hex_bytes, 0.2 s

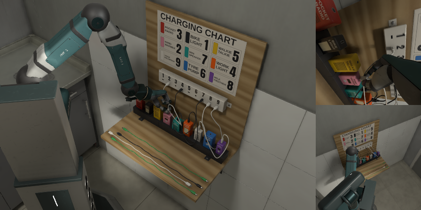R 45 1014 1084, 51 81 -29, 62 -12 78, 0, tips 14 36 124, 16 58 126, 7 45 62. Base. Camera 1989, 0 67 74, 100 0 0

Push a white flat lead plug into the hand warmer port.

7EB8097EB800800800FFF800800800800800800800800800800800800
